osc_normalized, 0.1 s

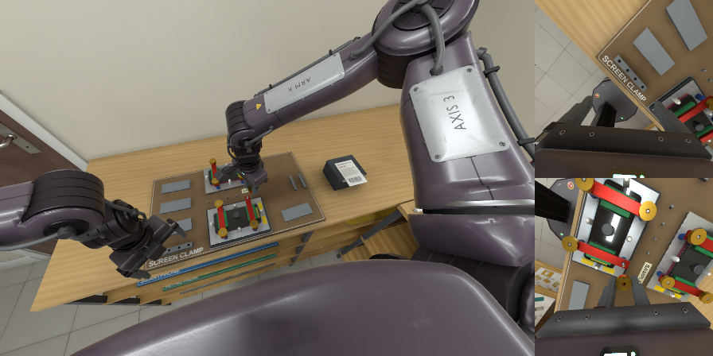R 460 -59 109, 0 0 -100, 88 47 0, 26. L 316 212 119, 0 0 -100, 68 -74 0, 110. Base. Camera 127 -19 623, 57 -16 -81, -27 -96 0

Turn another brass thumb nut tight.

[-0.015, 0.037, -0.018, -0.002, -0.002, 0.274, 1.00, 0.000, 0.000, 0.000, 0.000, 0.000, 0.000, -1.00, 0.000, 0.000, 0.000]
